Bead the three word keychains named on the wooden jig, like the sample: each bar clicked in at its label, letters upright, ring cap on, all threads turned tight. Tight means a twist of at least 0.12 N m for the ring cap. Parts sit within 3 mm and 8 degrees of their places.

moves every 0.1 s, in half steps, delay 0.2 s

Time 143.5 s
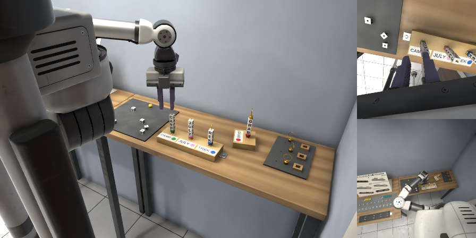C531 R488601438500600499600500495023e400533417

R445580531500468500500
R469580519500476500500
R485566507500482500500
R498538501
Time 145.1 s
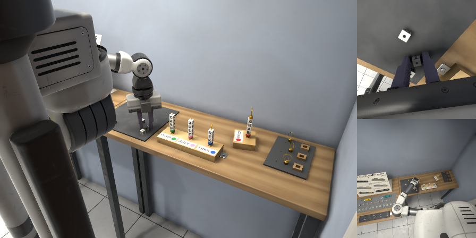C531 R471627448500600500596500527023e391545411

R500500500
hold
hold
hold
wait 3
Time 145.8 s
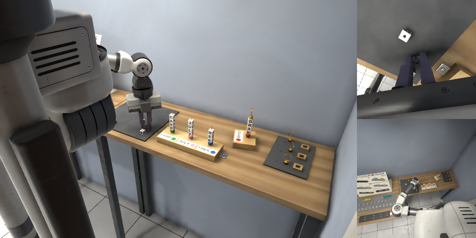C531 R471627448500600500596500527013e391545411

hold
R500468500500504500500
R504434499500510500500
R518410490500520500500
R534406481500528500500
R553416470500532500500
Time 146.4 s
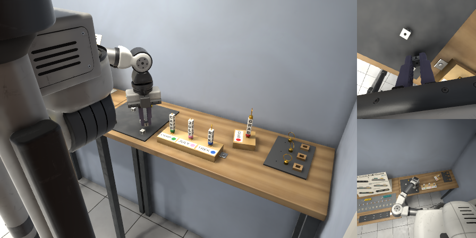C531 R471621448500600500597500524013e391541410

R570432461500532500500
R584450454500532500500
R592464450498532501500
R596474449498532501500
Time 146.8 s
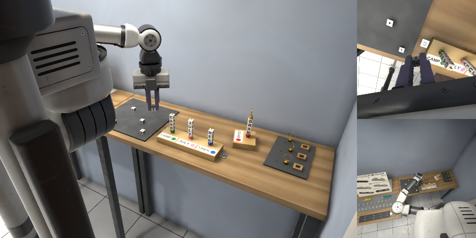C531 R481603442500600501600500502013e396533413

R596476449500532500500
R593478449499532498500
R593480449499532498500
R595484448499532498500
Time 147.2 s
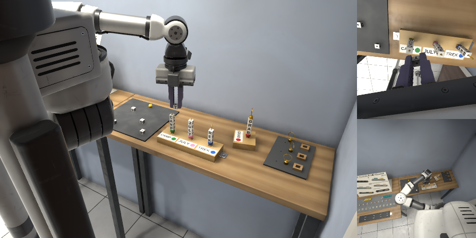C531 R500597431499600500598501479013e411529423

R592494450500530500500
R568522463502526499500
R541548478502520499500
R518548490499512498500
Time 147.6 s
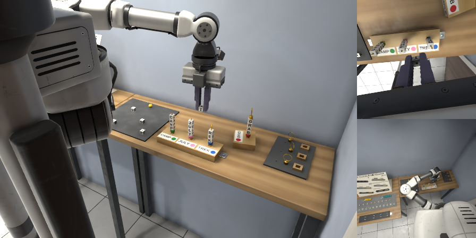C531 R520594420499600500591500458013e431528432

R505534496
R498522501
R498518501
hold
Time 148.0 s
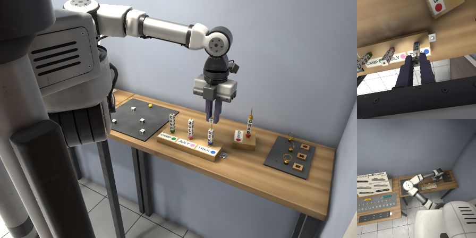C531 R525602417500600500586500449013e437532435

hold
R500500500
hold
R500502500
R500510500
R499518498
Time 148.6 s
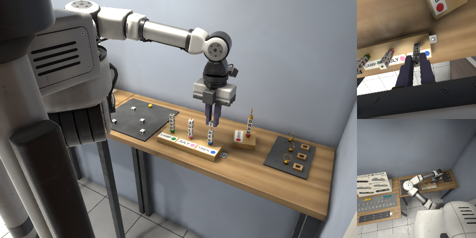C531 R525604418500600500586500449013e437533435

R500520500
R500514500500500500513
R500508500
hold
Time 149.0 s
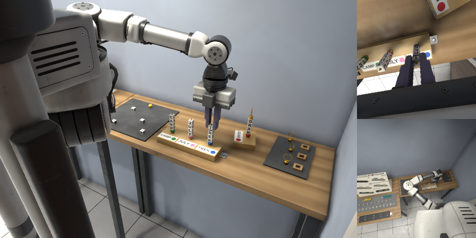C531 R525607418500600500586500449013e438535435

hold
hold
hold
hold
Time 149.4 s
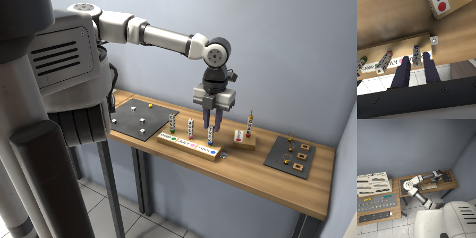C531 R525608418500600500586500449026e438535436

hold
R504468499500488500500
R515442495500474500494
R546448487500452500500
R579476475501436502500
R599502468501428502500
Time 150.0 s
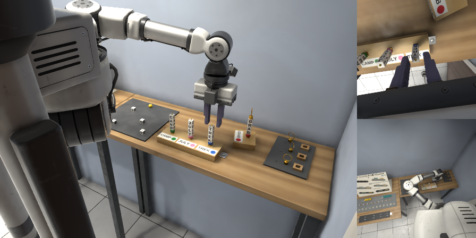C531 R526602417500600500590500457026e438532435

R602514465500426500500
R602518465500424500500
R603518467502424499500
R603520467502426499500
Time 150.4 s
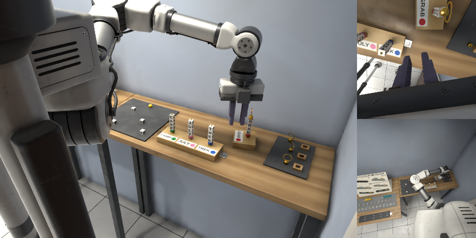C531 R545601411499600500600501504020e459528435

R600522467502426499500
R599530468500424500500
R589540471502428499500
R560552480502442499500
